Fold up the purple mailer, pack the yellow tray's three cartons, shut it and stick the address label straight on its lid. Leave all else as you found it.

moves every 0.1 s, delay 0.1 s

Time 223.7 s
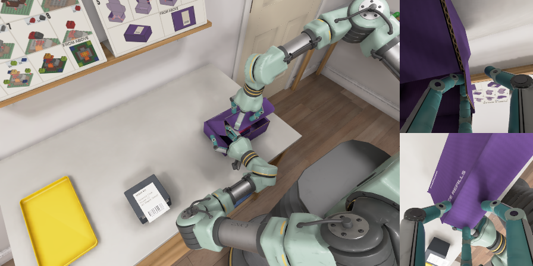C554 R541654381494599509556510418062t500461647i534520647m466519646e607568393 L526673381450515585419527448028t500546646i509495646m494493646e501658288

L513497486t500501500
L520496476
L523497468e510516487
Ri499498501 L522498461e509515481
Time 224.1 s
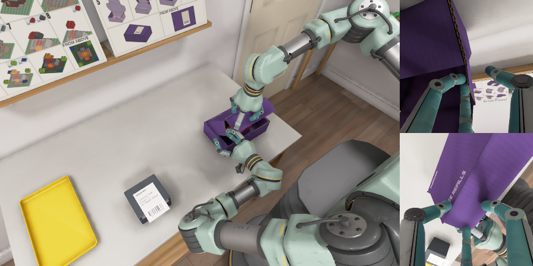C554 R541654381494599508556510418062t500461647i534520647m466520647e607568393 L530673376450515585419527448027t500547646i509495647m495494645e503661286

L518500459e506513478
L511501470t500501500
Ri500499500m501500500
Ri500499499m501500499
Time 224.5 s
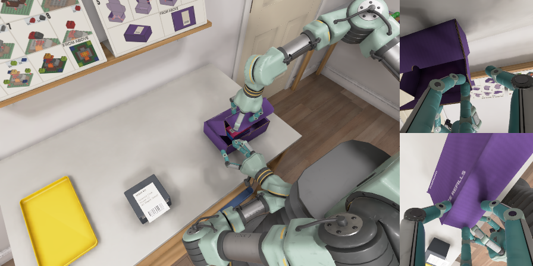C554 R541655381494599509556510418063t500461647i534519648m465519647e607569393 L536673364450516585419527448028t500548646i509495647m494494645e505666279

hold
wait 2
L501499499
hold
L501500499
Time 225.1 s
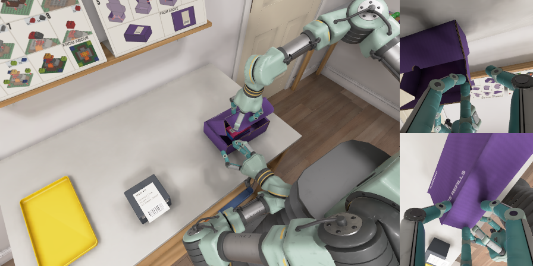C554 R541655382494599509556511418062t500461647i534519647m466519646e607569393 L536673364450516585419527447029t500548646i509495647m494494645e505666278

L501500499t500501500
Ri500500499
hold
hold
Ri501501501 L480493493490509502500t500496500i512493500m486494501
